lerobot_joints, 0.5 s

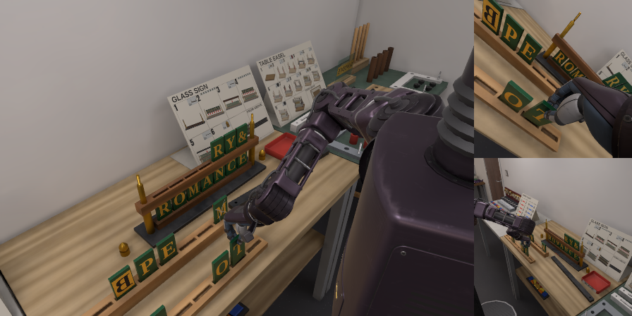R joints 53 65 -104 129 6 -74 109, 360 -235 97, -1 0 -100, 94 -34 -1, 4, tips 12 31 105, 20 47 106, 5 48 105, -8 33 51, -17 33 46. Torso joints 850. Base. Camera 142 265 729, 32 -75 -58, -92 -38 -1
{"j1.pos": 53.1, "j2.pos": 65.0, "j3.pos": -104.5, "j4.pos": 128.7, "j5.pos": 6.3, "j6.pos": -74.5, "j7.pos": 109.5, "grip.pos": 4, "thumb_x.pos": 12.2, "thumb_y.pos": 31.2, "thumb_z.pos": 104.9, "index_x.pos": 19.9, "index_y.pos": 47.0, "index_z.pos": 105.6, "middle_x.pos": 5.2, "middle_y.pos": 47.8, "middle_z.pos": 105.3, "ring_x.pos": -7.8, "ring_y.pos": 33.3, "ring_z.pos": 51.1, "little_x.pos": -17.3, "little_y.pos": 33.2, "little_z.pos": 46.2, "t1.pos": 849.9, "forward.pos": 0.0, "left.pos": 0.0, "turn_left.pos": 0.0}

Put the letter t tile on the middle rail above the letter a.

{"j1.pos": 63.8, "j2.pos": 76.6, "j3.pos": -97.7, "j4.pos": 130.6, "j5.pos": 23.0, "j6.pos": -67.7, "j7.pos": 94.3, "grip.pos": 0, "thumb_x.pos": 13.5, "thumb_y.pos": 43.2, "thumb_z.pos": 100.9, "index_x.pos": 18.5, "index_y.pos": 40.2, "index_z.pos": 103.0, "middle_x.pos": 5.4, "middle_y.pos": 43.1, "middle_z.pos": 103.0, "ring_x.pos": -8.8, "ring_y.pos": 34.2, "ring_z.pos": 48.0, "little_x.pos": -17.5, "little_y.pos": 34.3, "little_z.pos": 43.1, "t1.pos": 849.8, "forward.pos": -0.2, "left.pos": -0.1, "turn_left.pos": 0.0}
